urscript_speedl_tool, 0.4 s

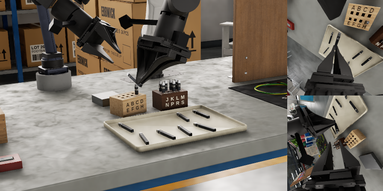R -74 188 1062, 73 59 -33, -63 77 -1, 25. L -14 231 1000, -32 92 -23, 71 39 58, 5. Camera 330, -1 26 97, 100 3 0

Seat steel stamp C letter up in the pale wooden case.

speedl(in_tool([-0.011, -0.010, 0.011, 0.00, 0.00, 0.00]), a=5) # right
rq_move(170) # right
speedl(in_tool([0.029, -0.006, -0.051, 0.27, 0.18, -0.37]), a=5) # left
rq_move(255) # left
